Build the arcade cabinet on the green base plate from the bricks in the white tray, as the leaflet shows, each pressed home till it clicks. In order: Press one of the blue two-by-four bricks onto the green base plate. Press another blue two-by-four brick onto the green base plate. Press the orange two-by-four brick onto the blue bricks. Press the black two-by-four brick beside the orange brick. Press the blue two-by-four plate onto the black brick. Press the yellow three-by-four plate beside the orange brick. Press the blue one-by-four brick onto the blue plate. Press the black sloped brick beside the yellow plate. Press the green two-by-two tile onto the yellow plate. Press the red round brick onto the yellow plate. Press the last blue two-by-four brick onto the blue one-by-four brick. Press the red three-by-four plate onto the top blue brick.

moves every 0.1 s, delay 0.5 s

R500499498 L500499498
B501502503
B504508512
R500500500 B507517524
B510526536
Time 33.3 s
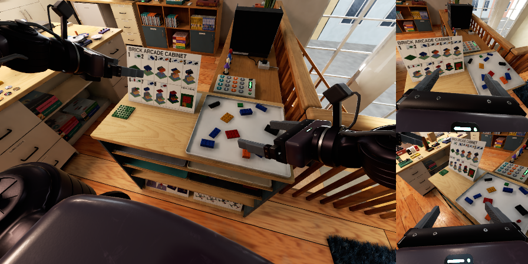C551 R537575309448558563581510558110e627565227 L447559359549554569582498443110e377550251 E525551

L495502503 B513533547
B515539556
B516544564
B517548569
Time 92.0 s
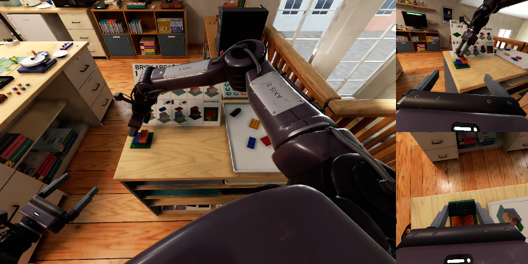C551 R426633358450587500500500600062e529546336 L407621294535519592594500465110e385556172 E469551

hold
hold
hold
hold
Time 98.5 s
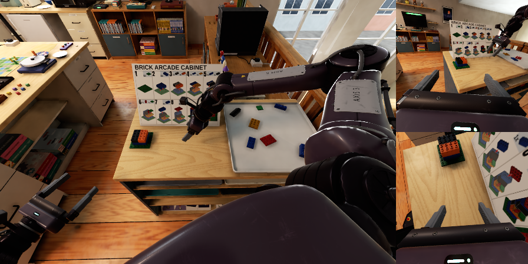C551 R489635357452588508517500599078e585545328 L407621294535519592594500465110e384556172 E469551

R552502498500504499500
R552502498500504499500
R552502498500504499500
R551502498500504499500
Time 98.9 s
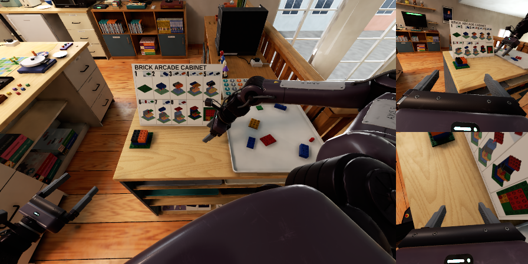C551 R512636357454588511524500597078e603550314 L407621294535519592594500465110e384556172 E469551

R550503498499504499500
R546505498499504500500e506508476
R540507498500504499500
R528510498
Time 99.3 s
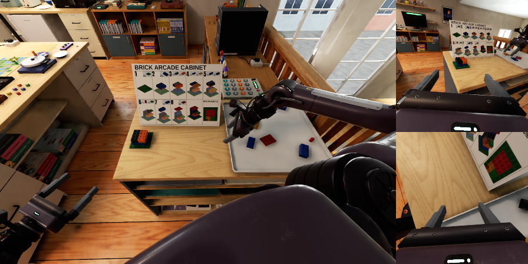C551 R535637356455588514530500596078e615556296 L407621294535519592594500465110e384556173 E469551

R516511499500501500500
R507507499500501500500
hold
hold
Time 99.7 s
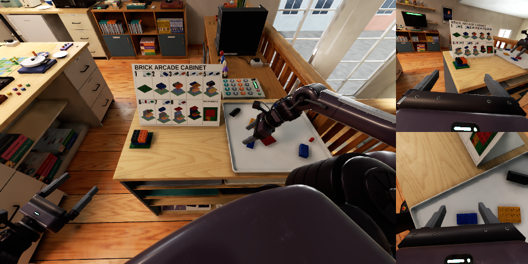C551 R556639356457589516535501593078e619560282 L407621295535519592594500465110e383557173 E469551

hold
hold
hold
R499499499
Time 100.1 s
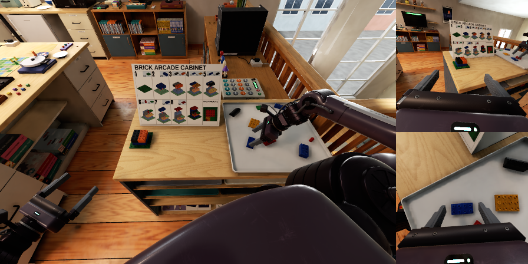C551 R563643356457589517537500593078e620560278 L407621295535519592594500465110e383557173 E469551

R498499499
hold
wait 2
R500509499
R499518499
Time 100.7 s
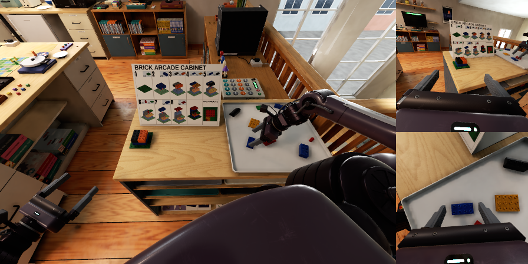C551 R562643356458589517537500593078e620560278 L407621295535519592594500465110e383557173 E469551

R499517499
R500513499
hold
R500501498
R500499499
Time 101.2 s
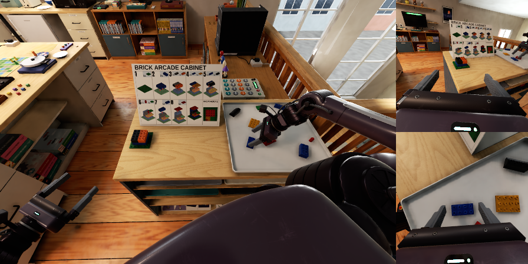C551 R562644356458589517537500593078e620560279 L407621295535519592594500465110e383557173 E469551

R500499499500500499460
R500499499500500499460
R500499499500500500460
hold
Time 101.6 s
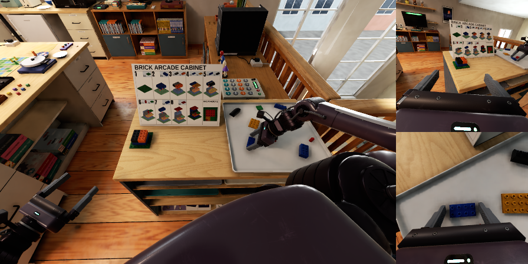C551 R562651356458589517537500593078e620559281 L407621295535519592594500465110e383557173 E469551

R500499499500500500460
R500499499500500500490
R500500499500500500490
R500500499500500500490
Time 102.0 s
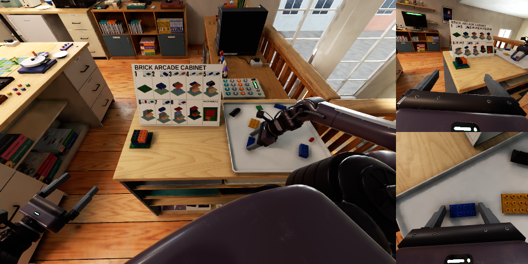C551 R562651356458589517537500593078e620559282 L407621295535519592594500465110e383557173 E469551

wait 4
R499486499e501503495
R496474500500499500500e501504493
R483470500500498500500
R467472500500497500500
R455480500500496500500
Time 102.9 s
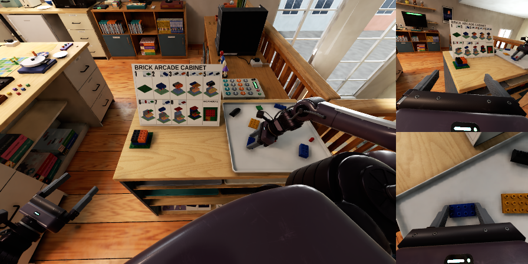C551 R562651356458589517537500593062e620559282 L407621295535519592594500465110e383557173 E469551

R449488501500495500500
R447493501500495500500
R446496500500496501500
R447496500500496501500
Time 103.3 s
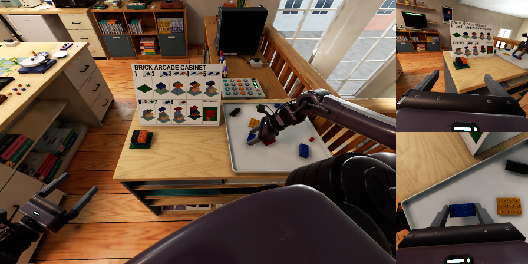C551 R558642356458589516536500593062e620560281 L407621295535519592594500465110e383556173 E469551

R448496500500495500500
R447496500501496500500
R447496500501496501500e466485540 Le498500501
R447496500500496501500
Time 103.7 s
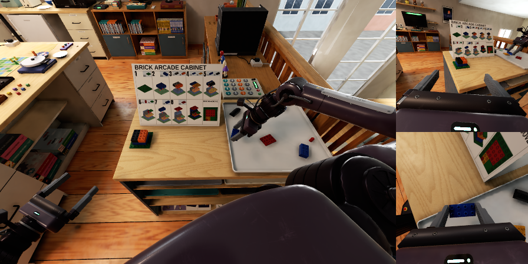C551 R537636357457589513530500596062e616556294 L407621295535519592594500465110e384556173 E469551

R448496501500496500500
R448497500500495500500
R447496501501495501500
R447496500501496501500
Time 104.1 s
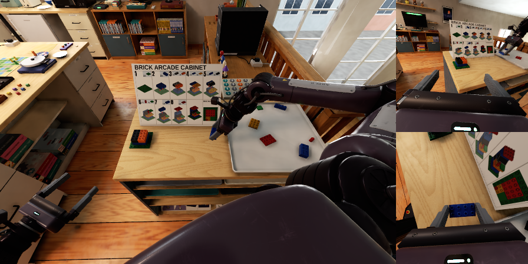C551 R513634357456589510523500597062e605551312 L407621294535519592594500465110e384556172 E469551

R448496500500496500500
R448496501500496500500e447496517
R447496500500496501500e448495512
R448496500501496501500e449498508
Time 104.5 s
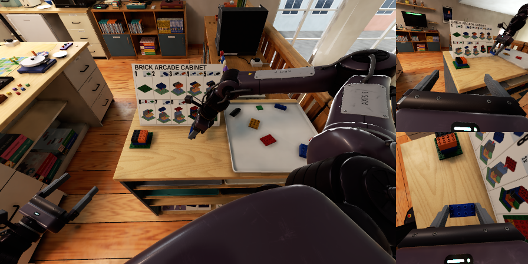C551 R490633357456589507517500599062e587545327 L407621294535519592594500465110e384556172 E469551

R449496501501496500500
R449498501500496500500
R450500501500496501500
R456504500500496501500
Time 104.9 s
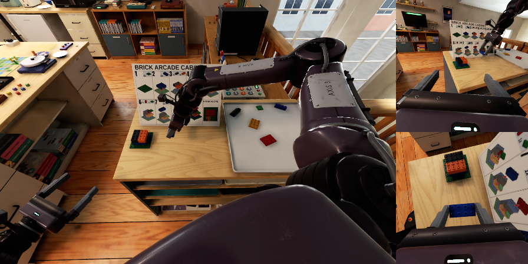C551 R466632357455589504510500599062e565544336 L407621294535519592594500465110e384556172 E469551

R465508500501497500500
R479513500501498500500
R492514500
R500509500
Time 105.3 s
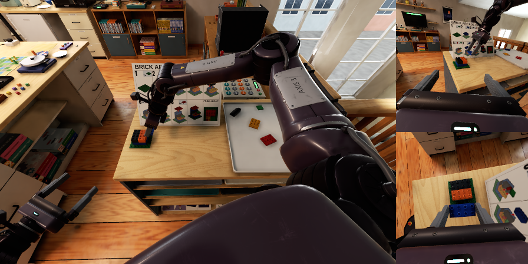C551 R442631357455589501504500600062e542543338 L407621294535519592594500465110e384556172 E469551

R502501501500500501500
hold
R502499499
hold
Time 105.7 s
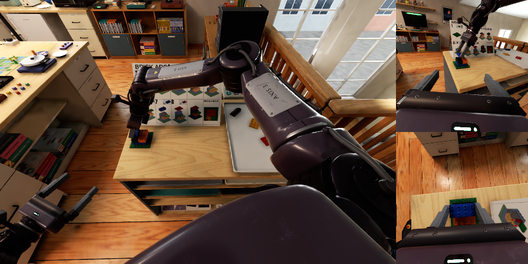C551 R426635357455589499499500600062e526547335 L408621294535519592594500465110e385556172 E469551

hold
hold
hold
hold
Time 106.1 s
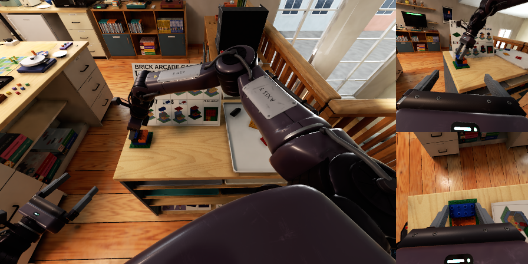C551 R425637357455589499498500600062e525548335 L407621294535519592594500465110e384556172 E469551

hold
R503499500
hold
hold
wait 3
